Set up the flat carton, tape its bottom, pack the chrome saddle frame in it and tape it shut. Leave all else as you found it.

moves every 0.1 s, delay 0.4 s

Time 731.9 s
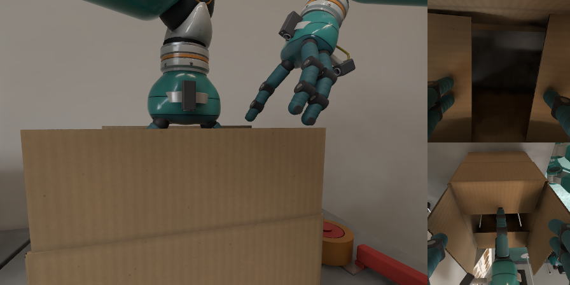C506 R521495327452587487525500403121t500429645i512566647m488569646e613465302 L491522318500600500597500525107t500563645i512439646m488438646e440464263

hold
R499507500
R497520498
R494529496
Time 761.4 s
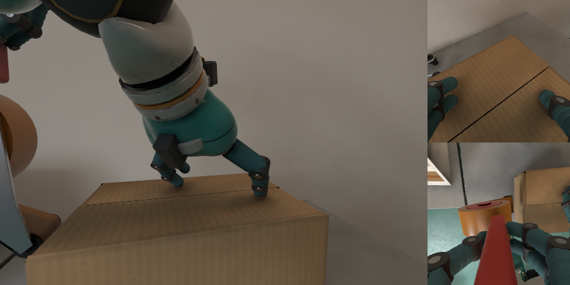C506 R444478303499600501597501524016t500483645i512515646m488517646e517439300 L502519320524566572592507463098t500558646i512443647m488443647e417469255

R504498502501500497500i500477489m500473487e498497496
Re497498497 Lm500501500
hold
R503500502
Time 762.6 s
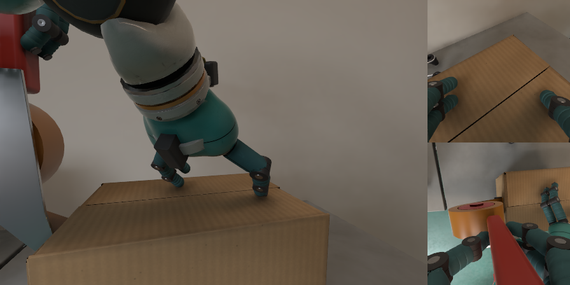C506 R450479305512599505596487523015t500483644i512516646m488516647e517435297 L502519320524565572593507463098t500559645i512443647m488443646e417469256

R519489506499500504500
R521493507498500505500
R522495507498500506500 Lt500501501
R523496507498500507500
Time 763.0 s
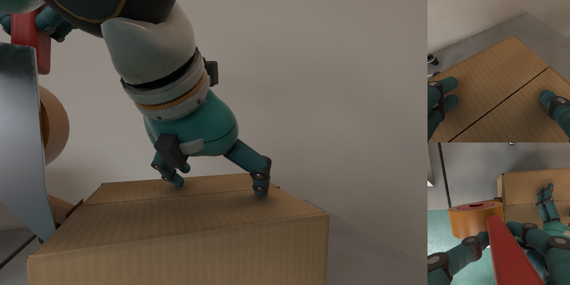C506 R454473306505600503597495524015t500483645i512516646m488516647e524430299 L502519320524565572593507463098t500558645i512443647m488443646e417469256

R523496507497500507500 Lt500500501
R522497507497499506500
R522498507498499506500 Lm500502500
R522498506498500507500 Lt500501500
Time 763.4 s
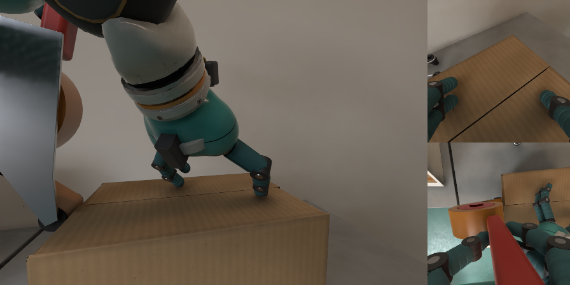C506 R461469308492600500597508524015t500483645i512516646m488516647e539429305 L502519320524565572593507463098t500558645i512443647m488443647e417469256

R522499507498500506500
R521500507498500504500
R518500506499500502500
R511500504 Lm500503501
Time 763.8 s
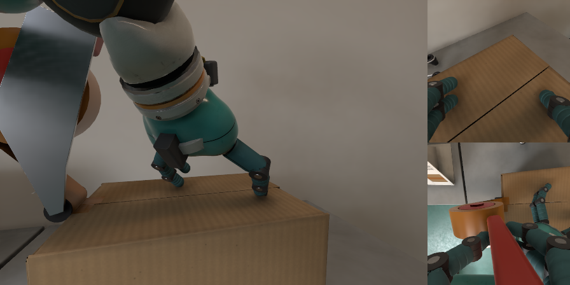C506 R470468310478597496595522524015t500483644i512516646m488516647e555431310 L502519320524565572592507463098t500558646i512443647m488443647e417469256

R504500502
R500501501
hold
R500501501500500499500 Lt500501500m500504501
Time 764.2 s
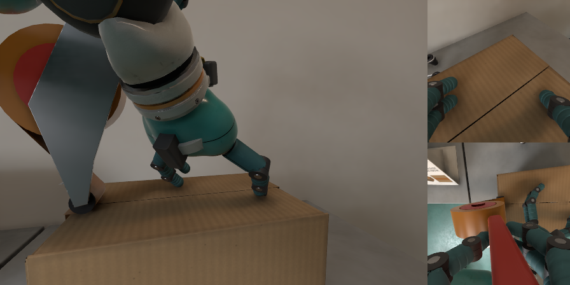C506 R478467312470595494593531523015t500484644i512516646m488517647e567434311 L502519320525566571592506462098t500558646i512443647m488442646e417469255

Rt500530484i500477489
R500502502 L501503500498498502500
R500503503498501500500 L503489499498496502500
R500504503498502499500 L504482494500497503500t500492500i500507500m500509500
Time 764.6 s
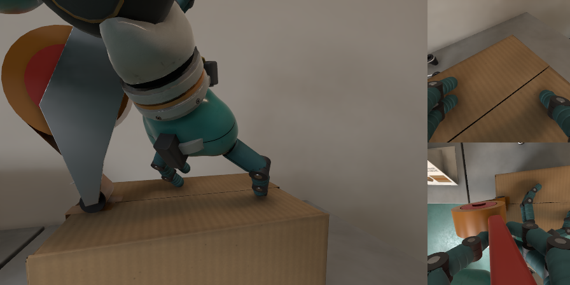C506 R479467313470595494593530523015t500484644i512516646m488517647e567434311 L502519320524566572592507463098t500558646i512443647m488442647e417469256

L501487485502501505500t500488500i500511500m500510500e503483498
L498497478503503506500t500489500i500511500m500510500e498488496
R499503501 L497500477503504506500t500493500i500511500m500511500
L497501477502504506500t500496500i500511500m500511500
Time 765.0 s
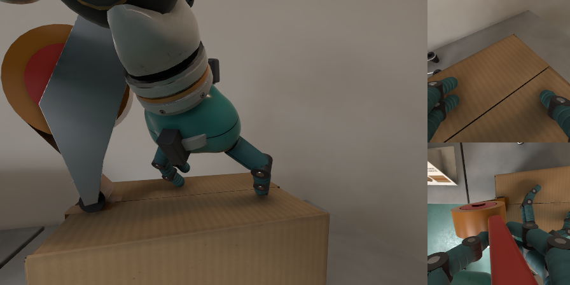C506 R479467313471595493593530522015t500484644i512516646m488517647e567434311 L502517320522567571593507465098t500559646i512443647m488445647e418468256

L497501477502504506500t500495500i500511500m500511500
L498501476502504505500t500494500i500512500m500512500
L498501477502504505500t500492500i500512500m500512500
L496506482502503504500t500489500i500513500m500513500
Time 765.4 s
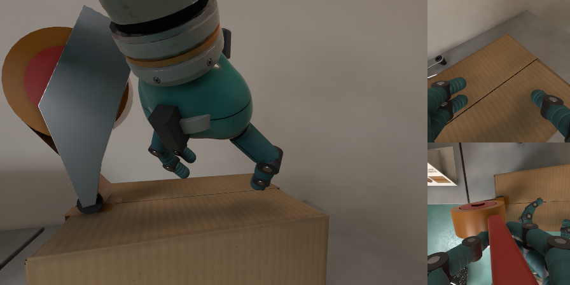C506 R479468313471595493593530521015t500484644i512516646m488517647e567434311 L502514312519566573591516462074t500547646i512455647m488456647e418463255

L494515491t500488500i500513500m500513500
R505503502 L493518497t500488500i500513500m500514500
R514503504500500500500 L495514499t500487499i500512499m500507499
R524503507 L497509499499500501500t500487499i500507499m500507499
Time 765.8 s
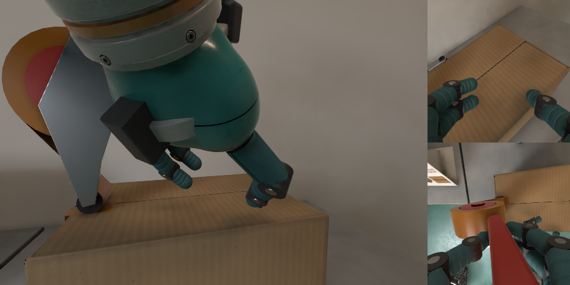C506 R479468313471595493593530521015t500484644i512516646m488517647e567434311 L501514301518564574587524457054t500540646i512469647m488470647e417460254

R532503510499500500500 Lt500487500i500505500
R535503511 L497507501t500495499i500504499m500505499
R536503511499500500500 L496507501t500483493i500515494m500517494
R536503510 L496507501t500472485i500522489m500526488
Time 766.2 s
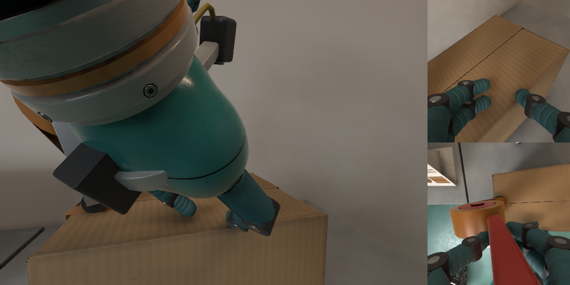C506 R481468314470595493593530521015t500484644i512516646m488517647e570435311 L499519299519563575586526457026t500527646i512483647m488484647e415464253

R536504510499500500500 Lt500470484i500521489m500527487
R536504510499500500500 Lt500483491i500511494m500519491
R538504510499500500500 Lt500493497i500507497m500510496
R492500499500500499500t500530485m500473486 L501500501500500500500t500495499i500505498m500508498
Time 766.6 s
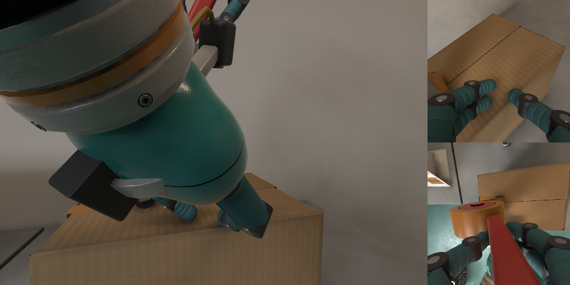C506 R496468318468594492592533521015t500484644i512516646m488517647e583438310 L499519298519563575586526456014t500519645i512491645m488485647e415464253

Lt500495498m500509497
Lt500493497i500506497
hold
hold
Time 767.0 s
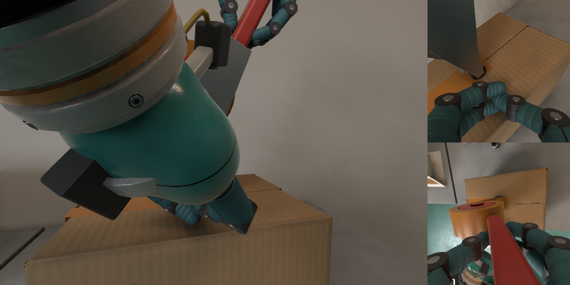C506 R511469322465593492591536520015t500484644i512516646m488517647e598442305 L498519299518563575586527457000t500502638i512500642m488497642e415464253

R518502504500500500500 L501504500t500510506i500489504m500490504
R534504508499500501500 L501506500499500499500
R542505510 L502508500498499500500i500490504m500489504
R542505511499501500500 L501509500m500490504
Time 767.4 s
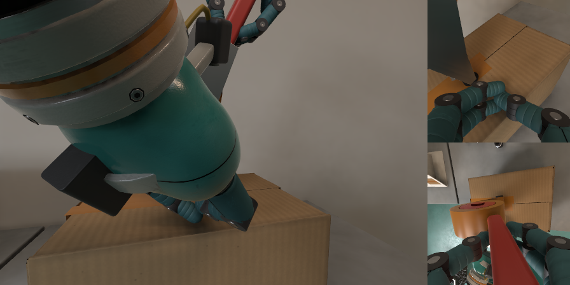C506 R505468320466594492592535520015t500484644i512516646m488517647e592441307 L498519299518563575586527457000t500503639i512499642m488498643e415464253

R539505511e526504482 L499509501498500500500m500491504
R537505511499500499500 Lm500492504
R536504511499499499500 L497509501m500492504
R536505511499500500500 L498509501498499500500
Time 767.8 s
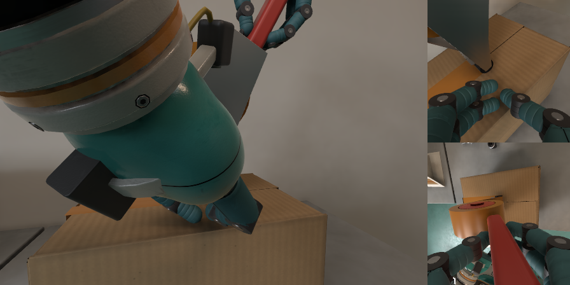C506 R516469323464593491591537520015t500483645i512516646m488516647e602444303 L499519299518563575586527457003t500511645i512490646m488493644e415464254

R534504510499500501500 Lm500491505
R532504509499500502500 L497509501
R528504509498500505500
R525503508497500509500
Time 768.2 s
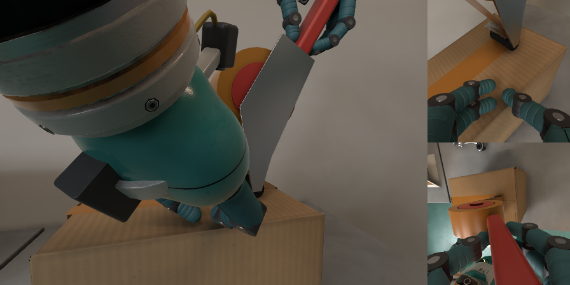C506 R533470328461592490589540519015t500483645i512515646m488516647e613446296 L499519299518563575586527456007t500513645i512488647m488490645e415465254

R523503508497500511500
R522502507497500511500
R517506505497500512500t500533482i500480491m500476488 Lm500493504
R514514504496500513500
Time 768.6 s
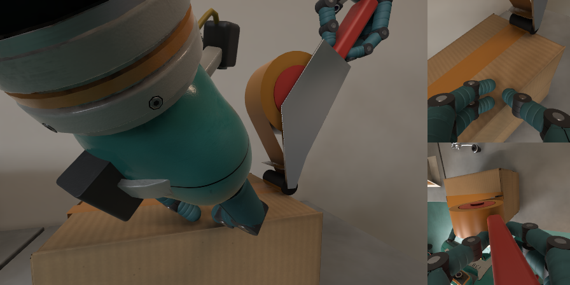C506 R547471331454588488586547518015t500483645i512516646m488516647e620449288 L500519299518563575586527457008t500513645i512488647m488488646e416465254

R512517504496500514500
R512517504496500514500
R512517504496500514500
R512518504496500514500
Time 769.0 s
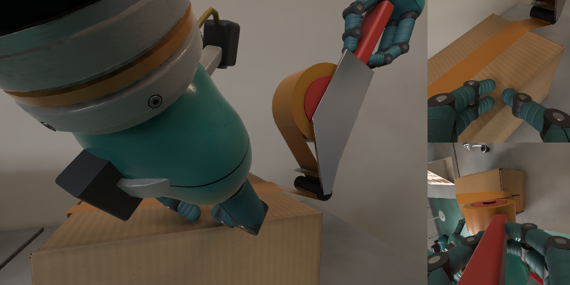C506 R556474334441579484577561516015t500482646i512514645m488515645e626451282 L500519299518563575586527457008t500513645i512488647m488488646e416464254

R510518503496500514500
R506517502496500515500
R501516501495500516500
R497514500495500515500 Lm500493503
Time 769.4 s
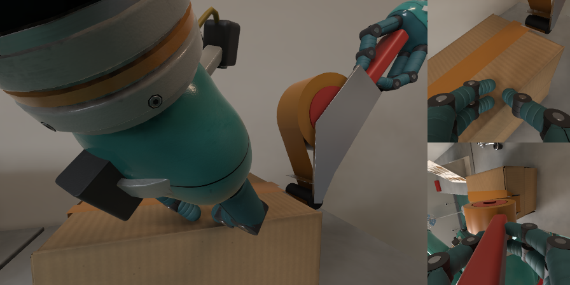C506 R561481335426565480564576512015t500482646i512514645m488515645e629452277 L500519299518563575586527457008t500513645i512488647m488488647e416464254

R496508500497500511500
Lm500499501
Lm500502500
Lm500504500
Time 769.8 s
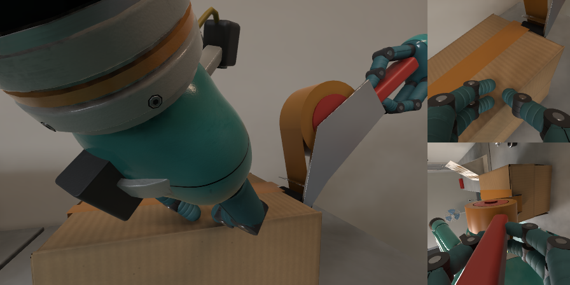C506 R564489336415547477547588507015t500483646i512515645m488516645e629453277 L499519299518563575586527457008t500513645i512488647m488486647e416464254

R495498499 Lm500505499
R493499498 Lm500506499
R492499497 Lm500508498
R492498498 Lm500509498
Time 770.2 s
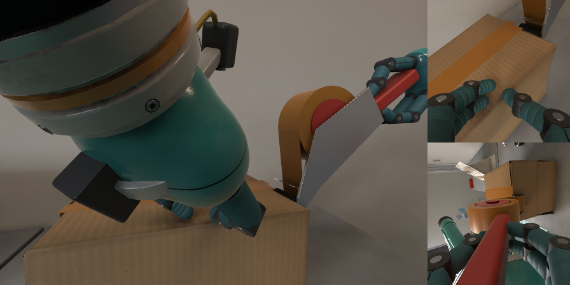C506 R564491336412541477541591506016t500484646i512516645m488517645e629453278 L499519299518563575586528457011t500513645i512488647m488481649e416464254

Lm500510498
Lm500510498
Lm500511497
R494500498 Lm500512497
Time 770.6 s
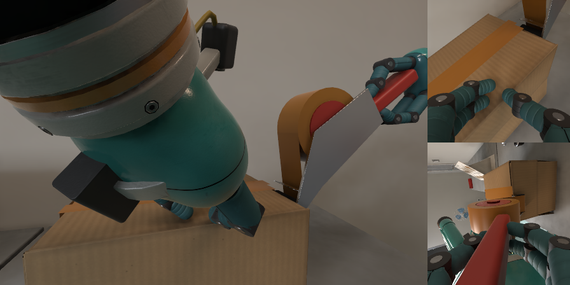C506 R564491336412542477542591506016t500484646i512517645m488517645e629453277 L499519299517563576586528457011t500513645i512488647m488482648e416464254

R494506498 Lm500512497
R494513498498500504500 Lm500513497
R494518498
R493516498499499503500 Lm500513497
